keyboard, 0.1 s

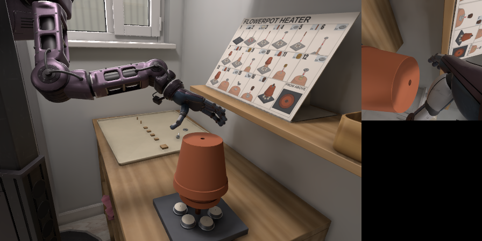R 60 240 555, 20 70 -69, 96 -2 27, 81, tips 13 -31 89, 18 110 90, 3 111 91, -11 111 87, -26 106 69. Base. Camera 1319, 2 37 93, 100 -5 0

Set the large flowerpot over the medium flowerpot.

> f9 s1
